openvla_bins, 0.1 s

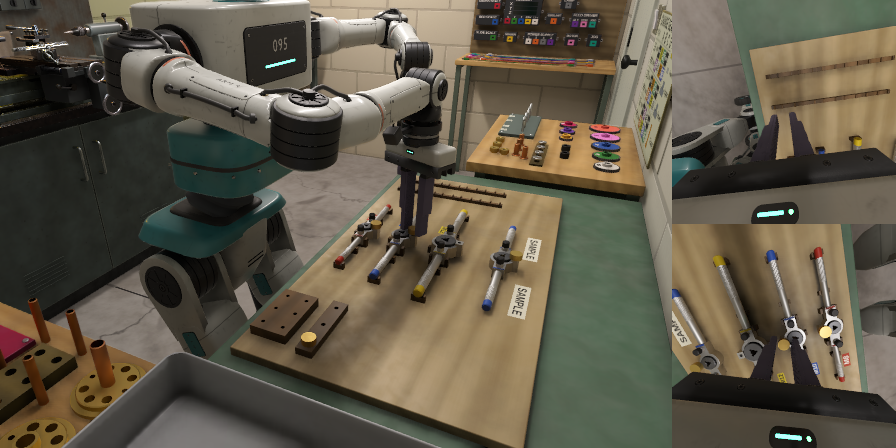R 149 3 932, 0 90 44, -63 -34 70, 26. L 172 -130 1171, 0 90 45, 90 19 -39, 21. Base. Camera 483, 0 -90 -45

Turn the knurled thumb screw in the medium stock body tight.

128 128 128 128 87 107 53 128 128 128 128 128 128 42 128 128 128
